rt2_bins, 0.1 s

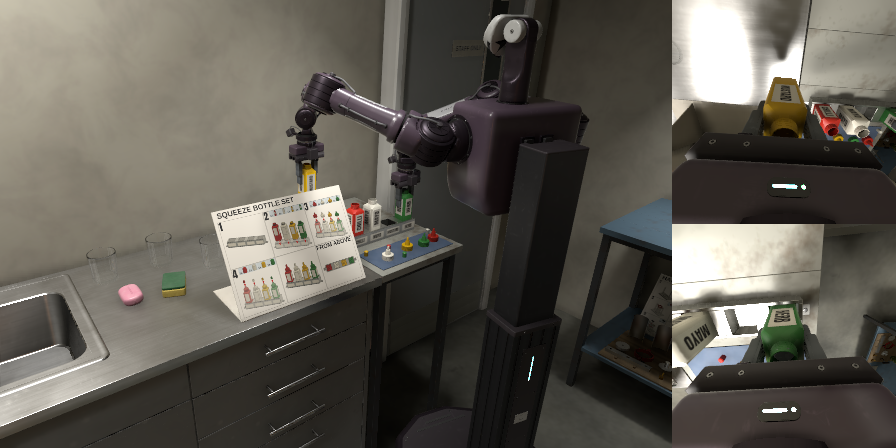R 540 12 109, 0 0 -100, 26 -97 0, 46. L 543 396 241, 0 0 -100, 24 -97 0, 46. Base. Camera -947 912 751, 85 -36 -39, -38 -92 1

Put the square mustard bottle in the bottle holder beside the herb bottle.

0 128 128 127 128 128 128 167 128 128 128 128 128 128 167 128 128 128
